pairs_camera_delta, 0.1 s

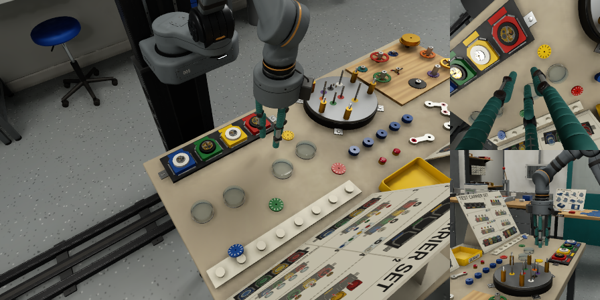R 121 -38 738, 7 61 79, 75 -55 36, 37. Base. Camera 616, -8 -63 -77

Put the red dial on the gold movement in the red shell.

position x=+48 y=+18 z=-13 rotation rx=-0.4 ry=+0.4 rz=-0.4 | base forward=+0 left=+0 turn_left=+0.0
